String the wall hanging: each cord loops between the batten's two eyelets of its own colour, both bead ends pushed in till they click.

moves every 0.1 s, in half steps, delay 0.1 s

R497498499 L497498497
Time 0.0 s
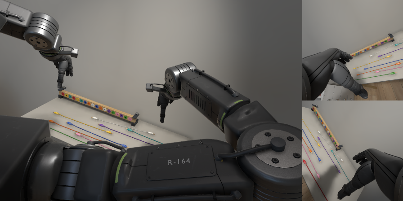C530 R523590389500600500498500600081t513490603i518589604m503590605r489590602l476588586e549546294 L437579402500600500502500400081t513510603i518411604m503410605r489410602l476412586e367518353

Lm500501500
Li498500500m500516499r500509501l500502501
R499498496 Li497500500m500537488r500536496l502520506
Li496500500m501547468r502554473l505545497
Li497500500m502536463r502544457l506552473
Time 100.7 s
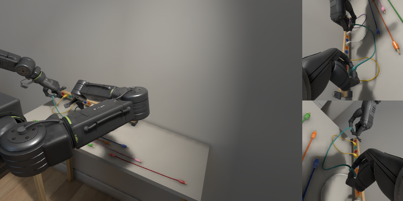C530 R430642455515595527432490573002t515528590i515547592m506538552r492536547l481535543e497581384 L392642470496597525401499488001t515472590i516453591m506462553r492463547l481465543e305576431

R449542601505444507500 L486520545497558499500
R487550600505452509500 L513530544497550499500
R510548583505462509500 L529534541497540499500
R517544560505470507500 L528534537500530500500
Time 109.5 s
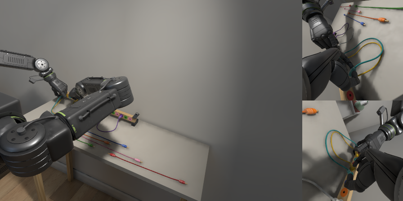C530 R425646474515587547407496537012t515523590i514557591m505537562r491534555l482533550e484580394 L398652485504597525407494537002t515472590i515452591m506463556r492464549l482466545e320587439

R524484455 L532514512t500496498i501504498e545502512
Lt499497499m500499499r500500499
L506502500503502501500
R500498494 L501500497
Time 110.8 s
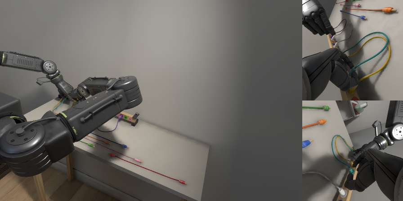C530 R429643467515587546407496537010t514523590i514556591m505537562r491534555l482533550e491576388 L404654487501596527409490539002t514472591i516452591m506462555r492465549l482466545e328588441

L503498508
hold
L501498502500500500500
hold
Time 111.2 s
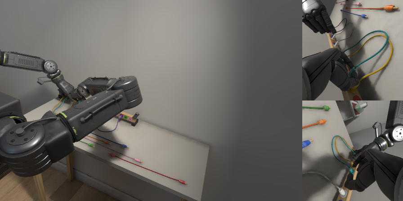C530 R429643467515587546407496537010t514523590i514556591m505537562r491534555l482533550e491576388 L404654488501596527409490539002t514472591i516452591m506462555r492465549l482466545e329588442

hold
Lt501496498m500501501r500500501
Lt501495498r499500500
Lt501491496i501508496
L503498501500498500500t501491496i501509495m500499499r500500499l500500499
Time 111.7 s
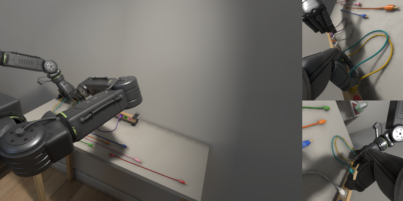C530 R429643467515587546407496537010t514523590i514556591m505537562r491534555l482533550e491576388 L404654489501596527409490539001t515472590i516452591m506463555r491465549l482466545e330588442

L504500505t502489495i502511494m500499498
L503500508500496500500t502487493i503513492r500499499
L503500508500496500500t502485492i503514491r500499499l500499499
L503500508t502483491i504516489m500500499
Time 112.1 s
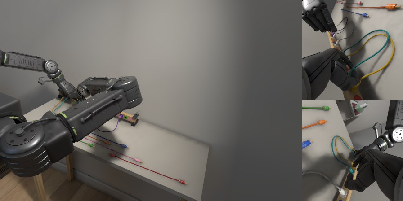C530 R429643467515587546407496537010t514523590i514556591m505537562r491534555l482533550e491576388 L404654489500596527408490538001t516471590i515452591m506462554r492464548l482466544e330588442

L501500510t501482490i504518487r500500499
L501500508t501482489i504519486
L501500508t501482489
hold
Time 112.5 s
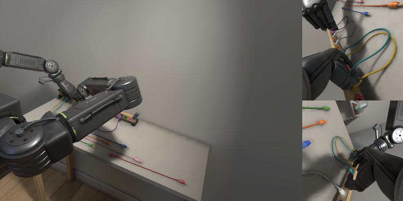C530 R429643467515587546407496537010t514523590i514556591m505537562r491534555l482533550e491576388 L405654490500596527408490537000t516470589i516452592m506462553r492464547l481465543e331589442

hold
hold
L499500503t500491496i502511494
L497500499t499500500i500501500
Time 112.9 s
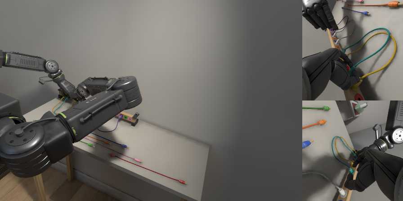C530 R429643467515587546407496537010t514523590i514556591m505537562r491534555l482533550e491576388 L405655490500596527408490537000t517470589i516452592m506462553r492464547l481465543e332589442

Lt500501500i500499500
L497500499t500502500i500499500
L496500495506500494500t500502500i500498500
L495500491512500487500t500503500
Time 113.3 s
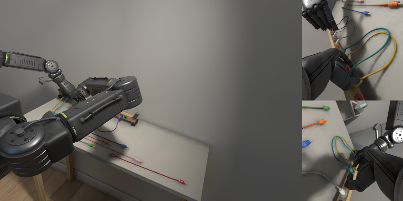C530 R429643467515587546407496537010t514523590i514556591m505537562r491534555l482533550e491576388 L405655490500596527408490537002t517471589i515450592m506462553r492464547l481465543e331589442

L492500484519502481500t500504500i501498499
L490500478521502476500
L491498474522502471500t500503501
L491498474520500472500t498500502i499503501m499501509r500502508l501503507e441514478
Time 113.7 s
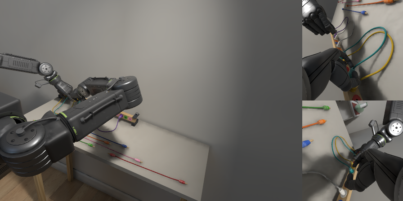C530 R429643467515587546407496537010t514523590i514556591m505537562r491534555l482533550e491576388 L404655488511592537407496537006t517474589i516448591m506462553r492464547l481465543e324590440

L495496480514500480500t498497501i499504500
L499498490507500489500t499496500i500505500
Lt500496500i501505500m500500503r500500503l500500502
Lt500497500i501505500r500500501
